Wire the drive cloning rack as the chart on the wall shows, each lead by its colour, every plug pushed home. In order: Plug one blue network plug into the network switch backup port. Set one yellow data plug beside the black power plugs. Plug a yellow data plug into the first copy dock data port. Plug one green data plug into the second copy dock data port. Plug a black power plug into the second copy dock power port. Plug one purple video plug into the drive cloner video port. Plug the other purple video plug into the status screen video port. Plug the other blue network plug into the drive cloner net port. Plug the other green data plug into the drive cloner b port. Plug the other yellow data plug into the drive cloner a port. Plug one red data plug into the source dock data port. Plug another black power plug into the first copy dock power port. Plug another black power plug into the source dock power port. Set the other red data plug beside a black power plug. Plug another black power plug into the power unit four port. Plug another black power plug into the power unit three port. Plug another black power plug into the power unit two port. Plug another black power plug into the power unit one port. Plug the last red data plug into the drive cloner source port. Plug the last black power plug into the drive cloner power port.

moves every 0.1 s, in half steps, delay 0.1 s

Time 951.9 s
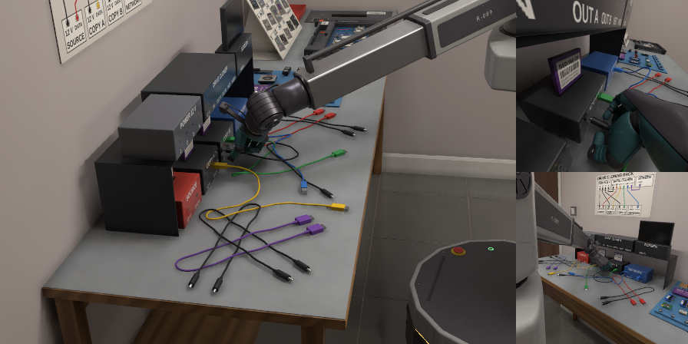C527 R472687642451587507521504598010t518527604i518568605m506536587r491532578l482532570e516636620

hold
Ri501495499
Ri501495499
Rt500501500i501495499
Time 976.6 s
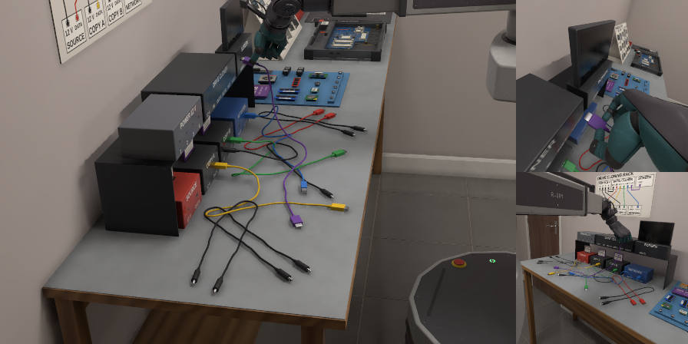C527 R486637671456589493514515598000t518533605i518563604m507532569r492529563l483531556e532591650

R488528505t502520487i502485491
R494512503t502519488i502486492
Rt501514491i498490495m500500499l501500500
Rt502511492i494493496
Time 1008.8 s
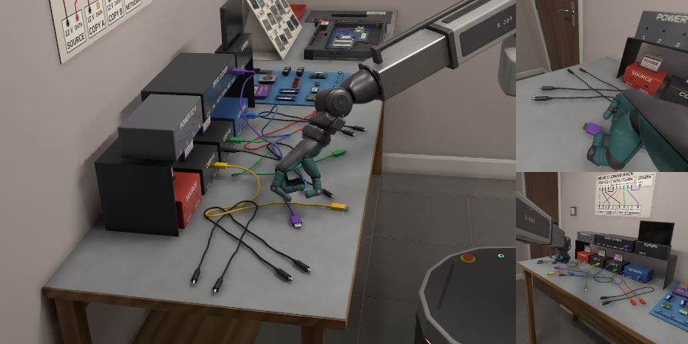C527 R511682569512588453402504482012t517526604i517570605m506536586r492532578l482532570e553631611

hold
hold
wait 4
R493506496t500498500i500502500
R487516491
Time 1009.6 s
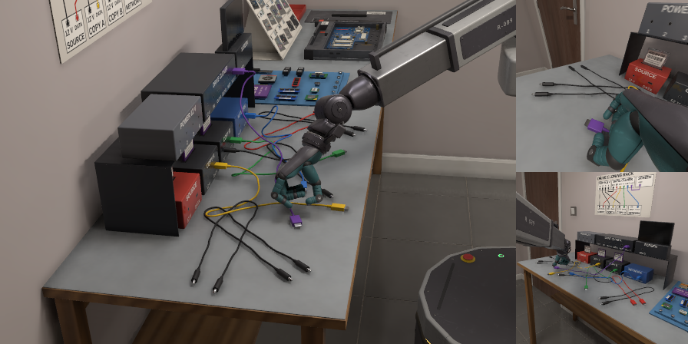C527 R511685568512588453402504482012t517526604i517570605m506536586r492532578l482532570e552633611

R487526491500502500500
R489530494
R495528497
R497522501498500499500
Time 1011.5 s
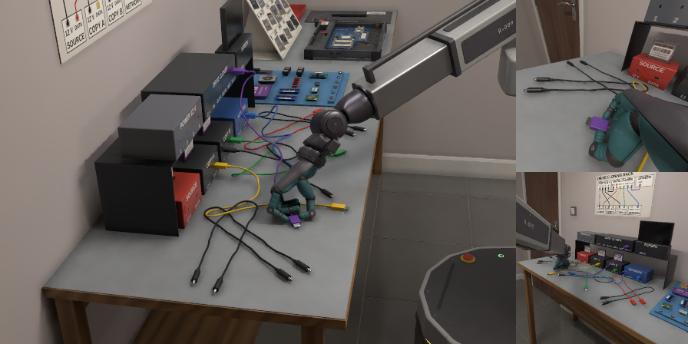C527 R508692566512587453402504482005t517532604i518566605m506536586r492532578l482532570e550640609

Rt500501499i500497499
Rt501509495i501489495m501499497r500499497l501500498
Rt502516491i503482490m501498496r500499496l501499496
Rt502519490i504481489m501498496l502499496
Rm500498496r500499496l502499496
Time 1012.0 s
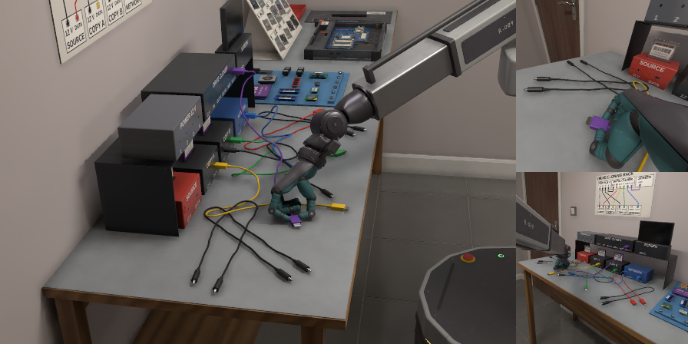C527 R508692566512587453402504482001t518533604i520563604m507535584r492531575l482532567e550640609

Rt502519489i502482489m500498496r500499496l502500496
R501504503m500499496r500499496l501499496
R501506503i504482489m500499496r500499496l501499496
Rm500499496r500499496l500499496
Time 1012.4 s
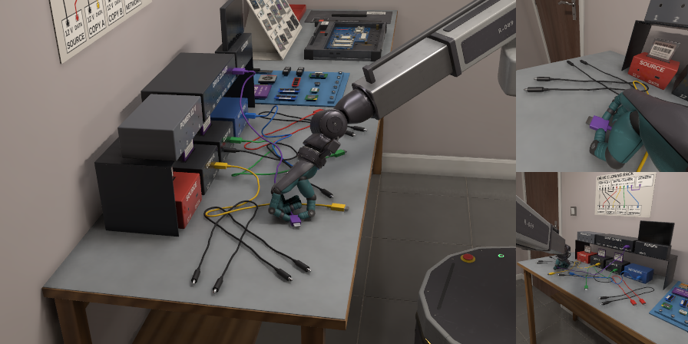C527 R508692566512587453402504482000t518533604i518563603m507533579r492530572l484531563e549640609

Rm500499496r500499496
Rm500499496r500499496
Rm500499496r500499496l500501498
hold
R502492501m500500497r500500496
R502476501500502500500
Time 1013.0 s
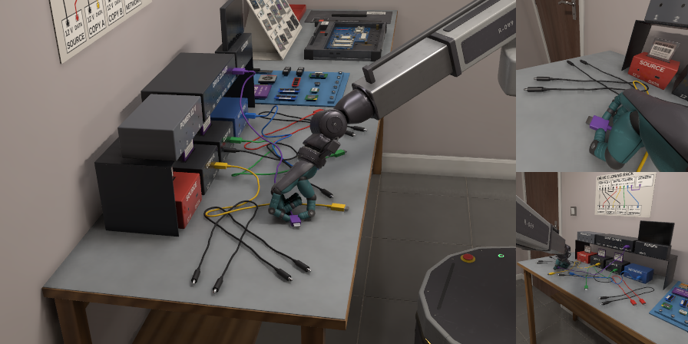C527 R508692566512587453402504482000t518533604i518563603m507531572r492528566l483531557e549640609

R499454502500508500500t502518490i503484491m500501498l501500500
R498438508500514500500t501513492i502488494m500501498r500500497l501500499
R499438531500524500500t501509495i501492497m500500498
R496446557500532500500m500500499
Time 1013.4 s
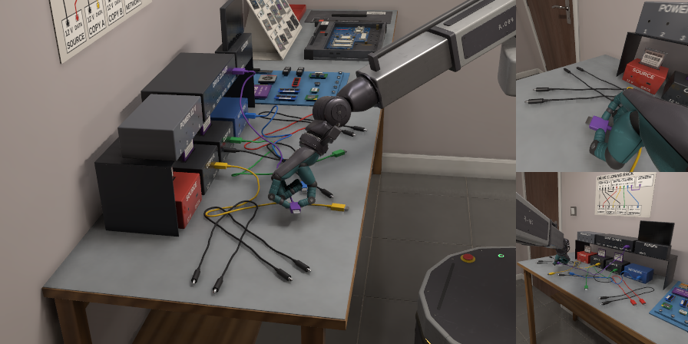C527 R508682567509587452401505490000t518533604i518563604m507532570r492528564l483531556e551633608

R495454581500538500500t501511494i502490495l500500501
R493460594500540500500t501513493i502488493r499501499
R494462599500540500500t501515492i503486492m500500501
R493464601500540500500t502517490i503484490
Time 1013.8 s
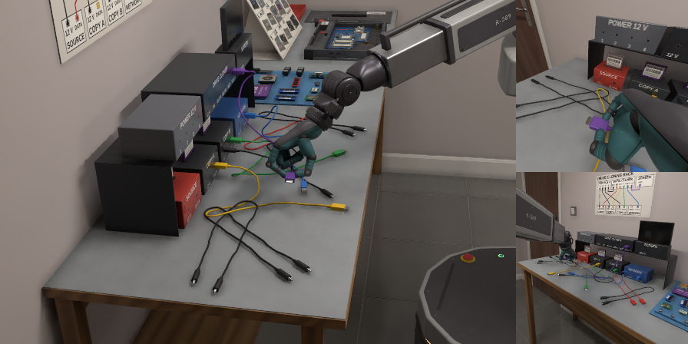C527 R506673584496587451401505517000t518532604i518563604m507532569r492529563l483531556e558624616

R492464603500540500500t503519489i504483489
R491464602500540500500t503520488i503482488
R493464601501540498500
R492464603501540498500i503483490
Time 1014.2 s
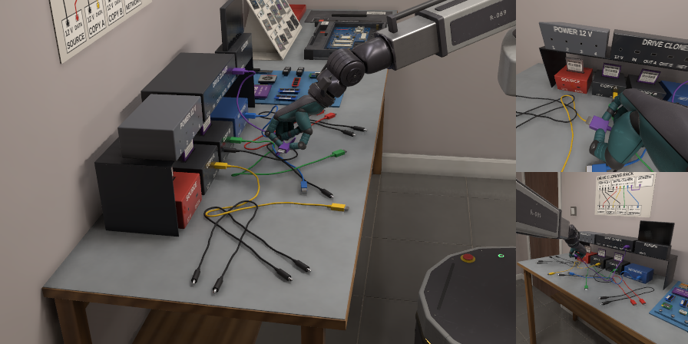C527 R505665604482587453410505544000t518532604i518562603m507532570r492529564l483531556e562617627

R492462603502540501500
R492464600502540501500
R492464600500540500500
R492464603501542498500
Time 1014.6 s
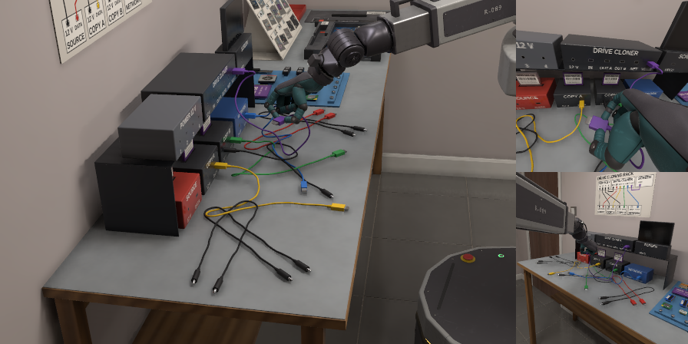C527 R503657625470587460426505567000t518532604i521562604m507532570r492529564l483531556e564610636

R493464601501542498500
R492462600500540500500
R492464600500540500500
R492464600500540500500
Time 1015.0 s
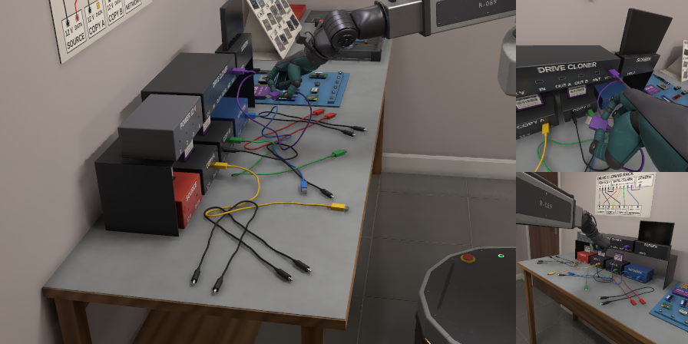C527 R501649647460586470448506585000t518532605i521562604m507532570r492529564l483531556e563604644

R493466601501540498500
R493464601501540498500
R492464600500540500500
R492464600500540500500
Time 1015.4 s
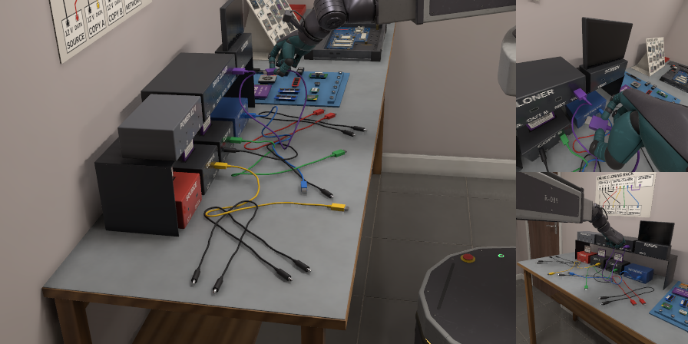C527 R499641668453587482475507597000t518532605i521562604m507532570r492529564l483531556e558597653

R492464600500542500500
R492464600500542500500
R491464602501540498500
R487470595501538498500
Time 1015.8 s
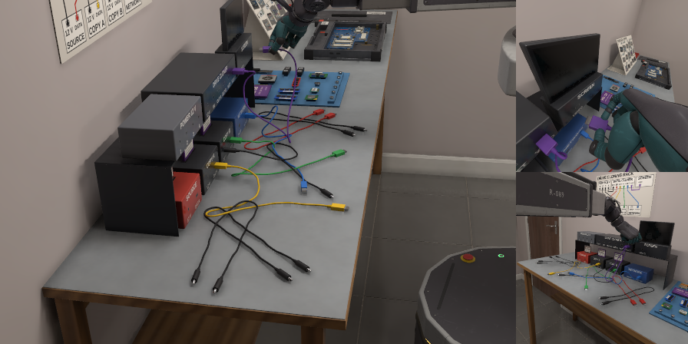C527 R498634686450586494500507600000t518532605i521562604m507532570r492529564l483531556e551591663

R473498563500528500500
R458530527500516500500
R460550499t503519489i501485491r500500499
R470556484t503516490i500487493
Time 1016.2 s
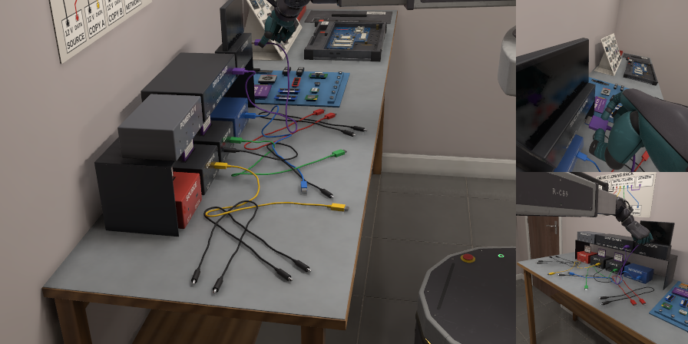C527 R491635699450586504521507598000t518532605i521562604m507532570r492529564l483531556e540590670

R483550482t503518489i501486492
R489536487t502516491i502488494
R494518494t501515491i502489494
Rt500510494i501493497m500500499l501500500
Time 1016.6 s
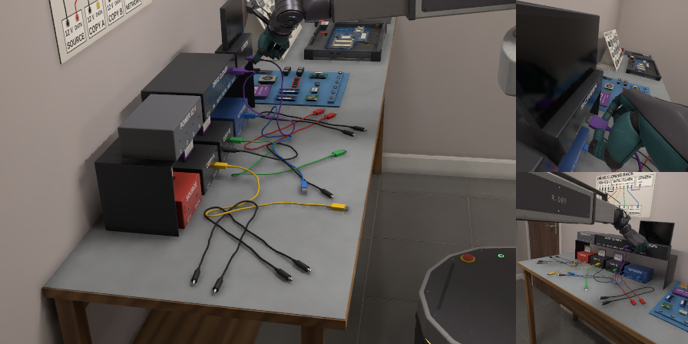C527 R488644696450586505521507598000t520532605i518562604m507532570r492529564l483531556e535599667

hold
R501500503l501500501
hold
hold
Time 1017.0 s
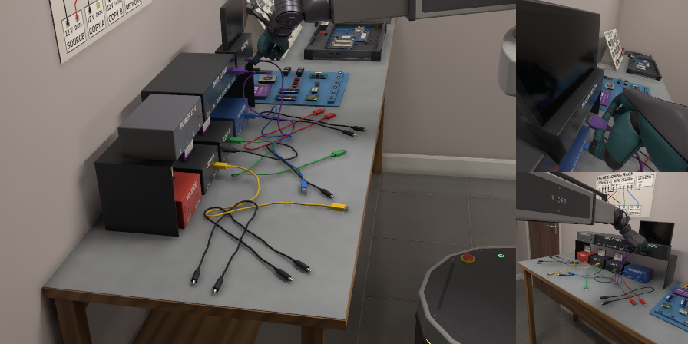C527 R488644696450586504521507598000t519532604i518563604m507532569r492529564l483531556e535599667

hold
hold
R496498503500498496500
R494498503501494494500
R491500504501492494500
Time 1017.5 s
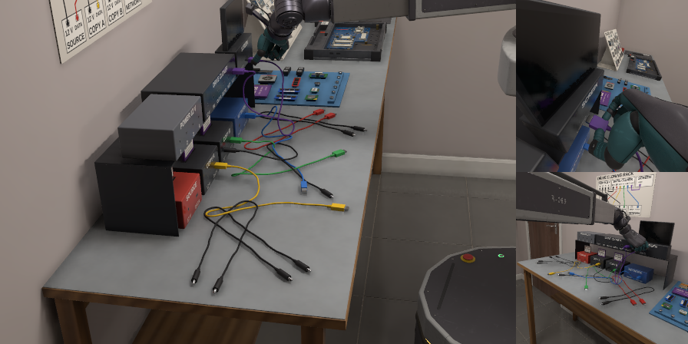C527 R487644696451587504520507598000t519532604i518563604m507532569r492529564l483531556e535599667

R491500504501492494500
R491498504
R491498504501498498500
R491500504
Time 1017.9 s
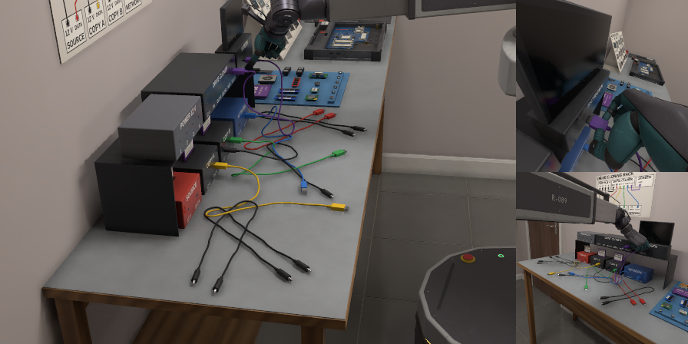C527 R486644696454589503516505599000t519532604i518563604m507532569r492529564l483531556e532598667

R491500504
hold
Rt501511495i502490495m500500501
Rt501513493i502488493
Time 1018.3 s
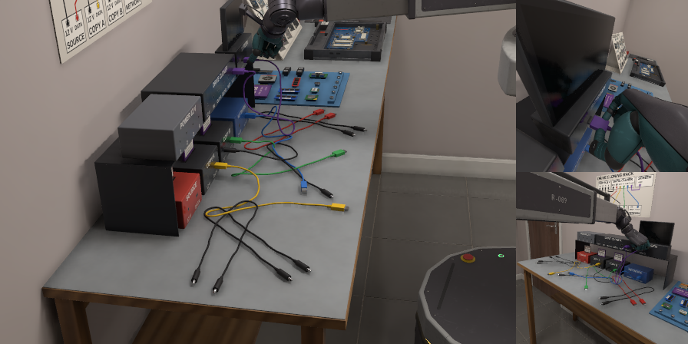C527 R484644696454589503516505599000t518532604i518563604m507532569r492529564l483531556e531598668

R496502503t502515492i503486492
Rt502517491i503484491
Rt503519489i504483490
R496500503t503520489i503482489
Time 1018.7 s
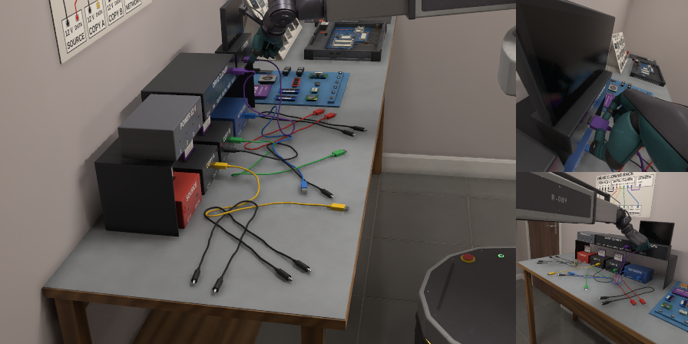C527 R484644696454589503516505599000t518533604i519563604m507532570r492529564l483531556e531598668

hold
Rt503520488
hold
R496500503497500501500
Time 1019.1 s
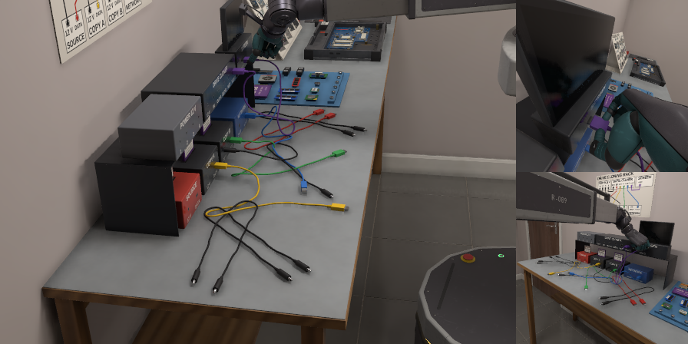C527 R484644696454589503516505599000t518533604i518562604m507532570r492529564l483531556e531598668

R496500500490500501500
R493500501490500501500
R489500503495500502500
R485502503
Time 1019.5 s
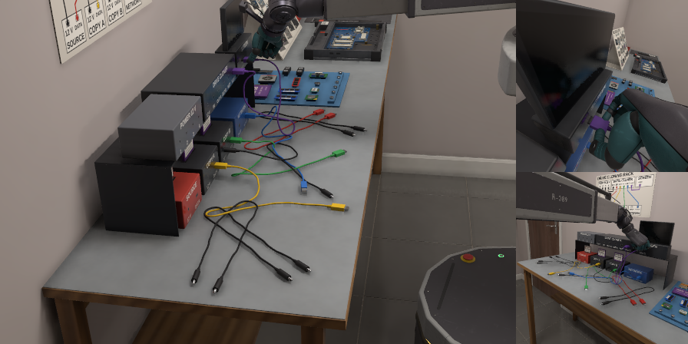C527 R484644696453589499516509598000t518533604i518562604m507532570r492529564l483531556e531597669

R482502504
R480504503499500502500
R478504504
R478504504
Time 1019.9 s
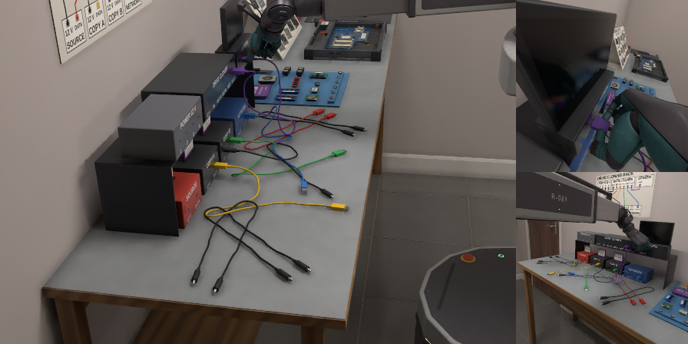C527 R483644696453588499516510598000t517533604i518563604m507532570r492529564l483531556e530597669

R483502502500498500500t503519489
R491502500
R499502497
R504502497
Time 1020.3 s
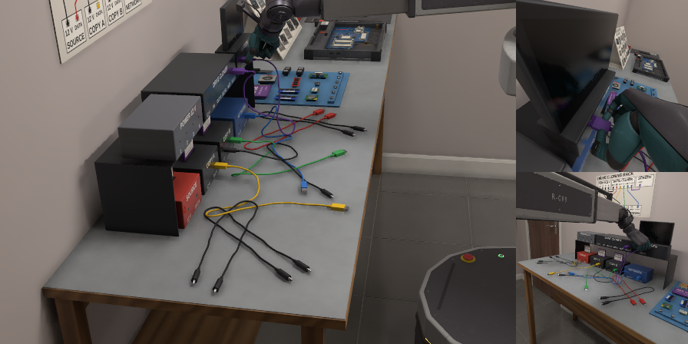C527 R482644696452588499516510598000t516533604i518563604m507532570r492529564l483531556e529597670

hold
hold
hold
Rt502515492i503486493l500500501
Rt500505498i501495498r500500499
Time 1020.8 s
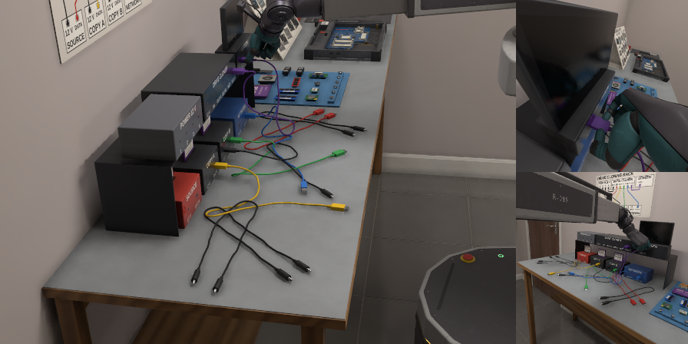C527 R482644696452588499516510598000t517533604i518563604m507532570r492529564l483531556e530597669

Rt500499500i499500500r501500500l501500500
Ri498500500r500500501l501500500
Rt500499500i499500500r499500500
Rt500499500i500500499r499500500
Rt500496501i500502499
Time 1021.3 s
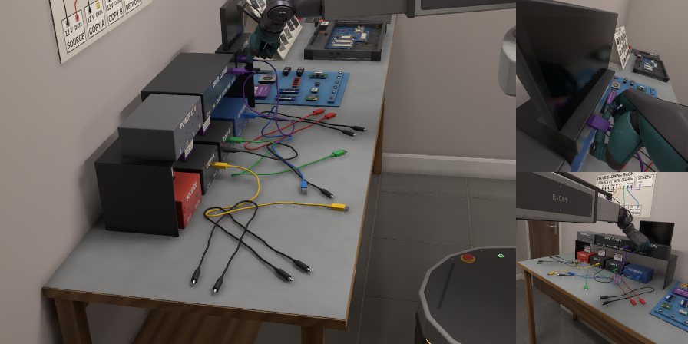C527 R482644696452588499516510598002t517531605i518565605m507532570r492529564l483531556e530597669

Rt500494501i499504500m500501505r500500503l500499503
Rt500495500i499504500m500502510r500501507l500500509
Rt500498499i499504501m499502511r500501506l500500507
R502498501i500501501m499502511l499502510
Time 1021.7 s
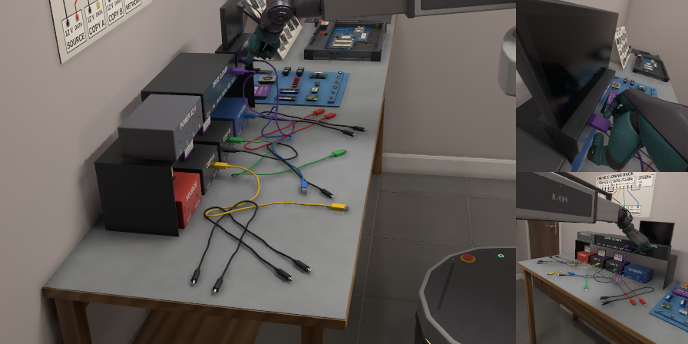C527 R482644696452588499516510598010t517526605i517570604m507533576r492529569l483530561e530597669

R510490499i500499501m499502507r499501503
R521480495m500501503r499501503
R540474492m500501503r499501503l501501503
R559474488500498500500m500501502r500501503l501501502
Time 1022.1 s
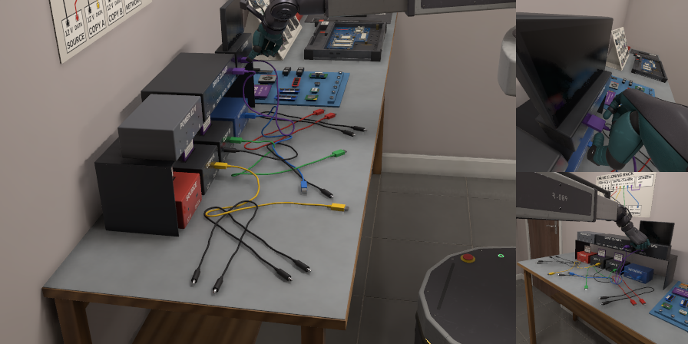C527 R484642695452588499516510598011t517526604i517570605m506535584r492530574l481531568e532596668

R580482482500496500500r500501503l501501502
R595494476500494500500m500501501
R596506465500486500500
R585518452500476500500
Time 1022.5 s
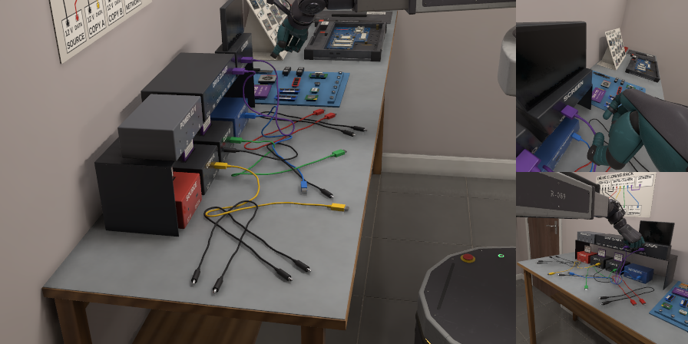C527 R503638690452588497512510599011t517526604i517569605m506536586r492532577l482532570e549593666

R552526442500466500500
R522532437502462501500
R506534435502460501500
R503534436500460500500
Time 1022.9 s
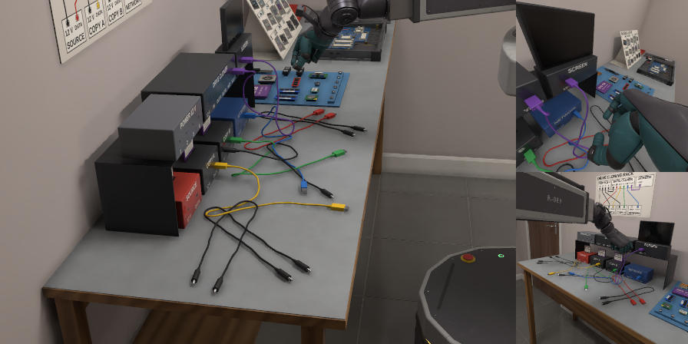C527 R513644677453587487487508599011t517526604i517569605m506536587r492532578l482532570e566597660

R502534437500460500500
R502532437500460500500
R499534434500458500500
R495534434499458502500
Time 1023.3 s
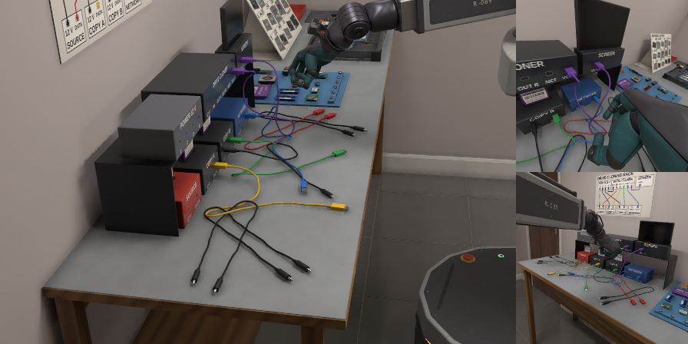C527 R513651662459588475460507591011t517526604i517569605m506536587r492532578l482532570e572603655

R497534435499460502500
R498532436499460502500
R503532436499458502500
R505534437500458500500
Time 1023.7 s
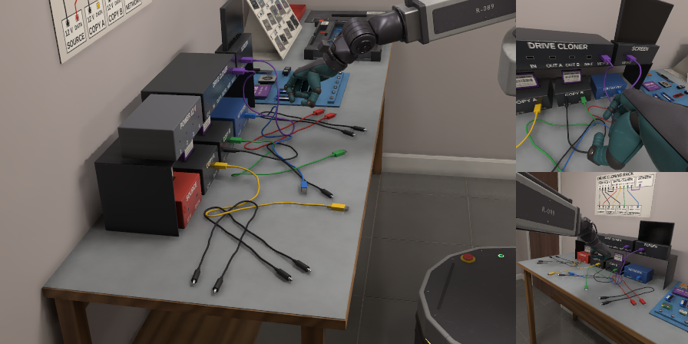C527 R514658647467587464435506575011t517526604i517569605m506536587r492532578l482532570e575609652

R506534438500460500500
R506534435499460502500
R504532434499460502500
R501532435497458501500
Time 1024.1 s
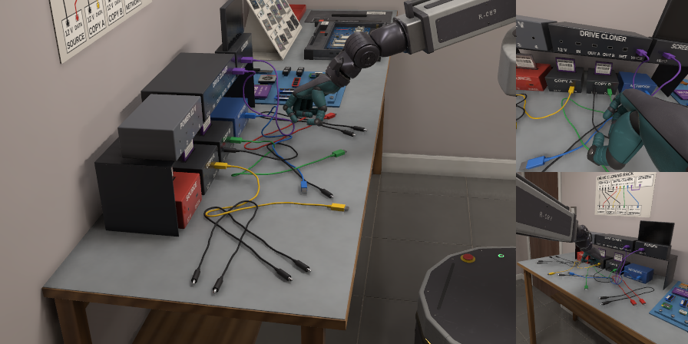C527 R516666633478588457416505553011t517526604i517569605m506536587r492532578l482532570e576615649

R501534435497458501500
R501534435499460502500
R501532435499460502500
R500532436498460499500
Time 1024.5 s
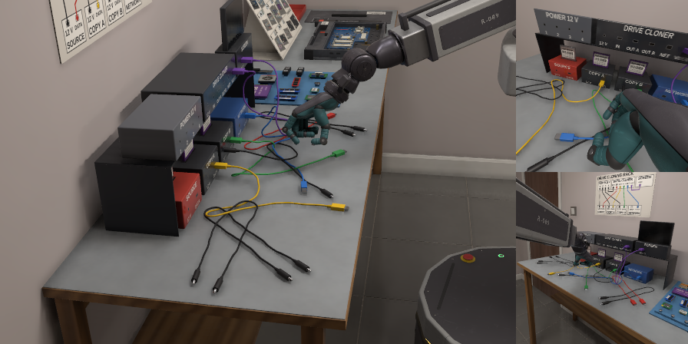C527 R517673618490588453404504527011t517526604i517569605m506536587r492532578l482532570e573621645

R499534443498464499500
R498534453497470501500
R499538472497482501500
R499538490498492499500
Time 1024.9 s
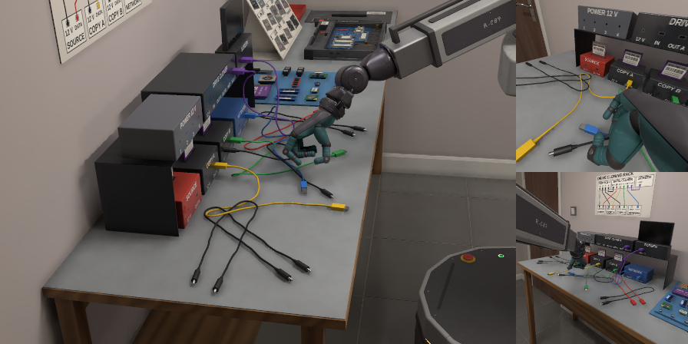C527 R518680607501588452400504503011t517526604i517569605m506536587r492532578l482532570e568628641

R498524499
R499508502500498500500
hold
hold
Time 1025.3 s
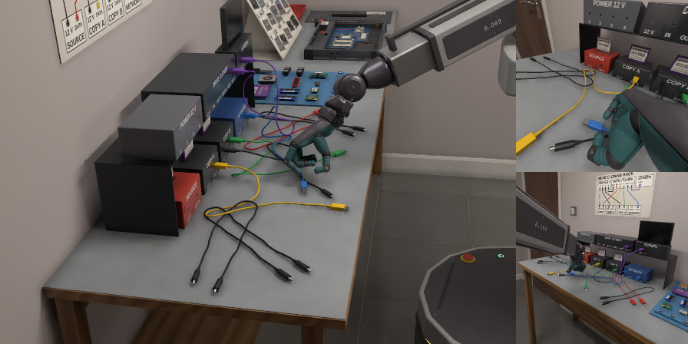C527 R518684606503588452400504501011t517526604i517569605m506536587r492532578l482532570e566632640

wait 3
R492508498498502499500
R485516494
R483526493
R488530496500502500500
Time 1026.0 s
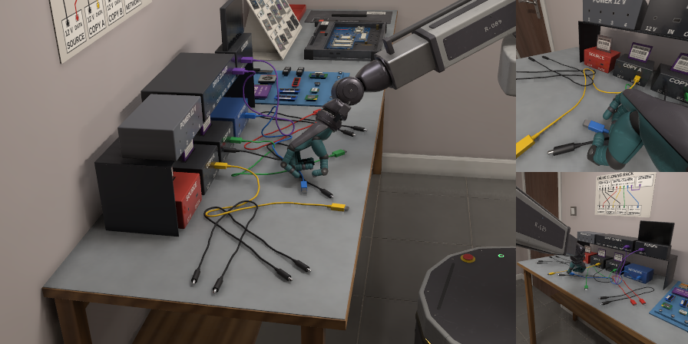C527 R516687605503587451400504502011t517526604i517569605m506536587r492532578l482532570e565634639

R494530499
R497524501
R499512502
hold
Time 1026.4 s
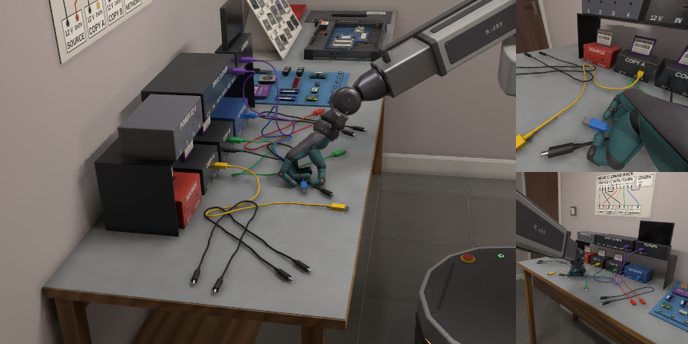C527 R515692604502587451400504502011t517526604i518569605m506536587r492532578l482532570e563639638

Rl501500501
hold
Rt500502500i500499500
Rt500505500i500496500
R499504502
Rt499500500i500496500
Ri500496500
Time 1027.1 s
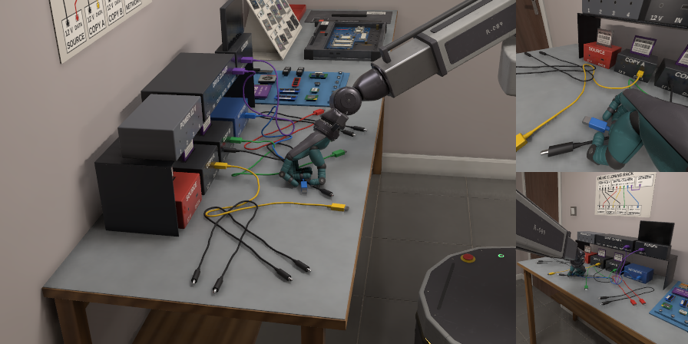C527 R515692604502587451400504502009t518527604i518566605m506536587r492532578l482532571e563639638

Rt499500500i500495499
hold
Ri501495499
Ri500496499
Ri500496499
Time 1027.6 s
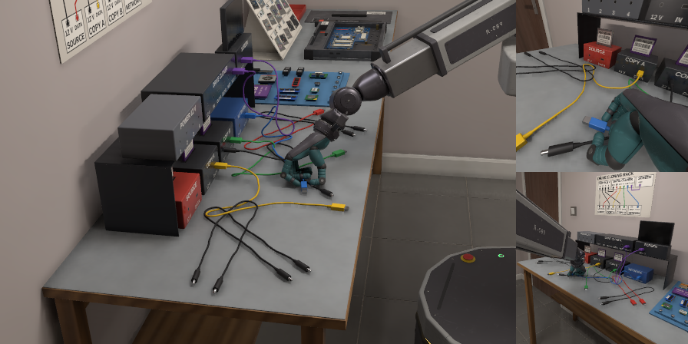C527 R515692604503587451400504502007t518526603i518562604m506536587r492532578l482532571e563639638

Ri500496499
Ri501496499
Rt499500500i501496499
Ri501496499
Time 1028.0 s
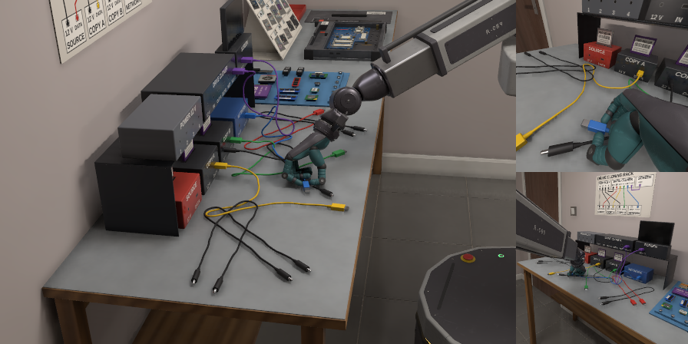C527 R515692604503587451400504502005t518526604i519557603m506536587r492532578l482532571e563639638

Ri500496499
Ri500496499
Rt499505499i500497498m500500499r500499499
Rt500513496i502491493m500499496r500499496l501500497
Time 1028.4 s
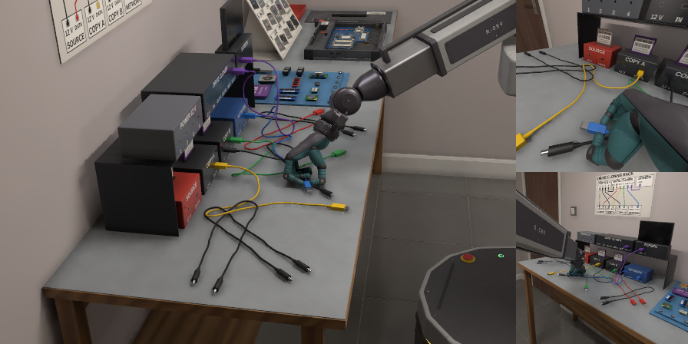C527 R515692604503587451400504502003t518526603i520553602m506536587r492532578l482532571e563639638

Rt501520493i504485488m500498496l502499496
Rt501521490i504484486m500498496r500499496
Rt501521488i504483485m500498496r500499496l502499496
Rt501521487i505481484m500498496r500499496l501499496
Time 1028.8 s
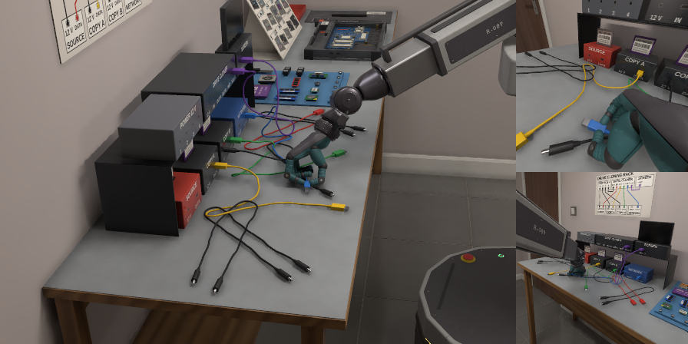C527 R515692604503587451400504502000t519530605i520553603m506535583r492531575l482532568e563639638

Rt500520486m500499496r500499496
Ri505480483m500499496r500499496l501499496
R496508500t500520485m500499496r500499496l501500496
Rm500499496r500499496
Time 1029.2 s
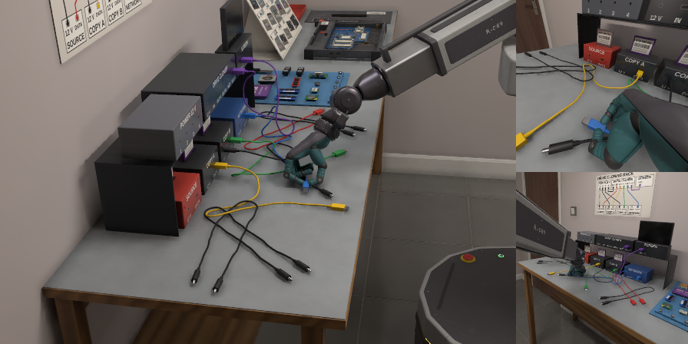C527 R515692605503587451400504502000t520532607i519554604m507533578r492529570l483530562e563639638

Rm500499496r500499496l501500498
R496508498m500499496r500499496l501501498
hold
R496506498m500500497r500500497l500501499
R496494498
R495482502500502500500
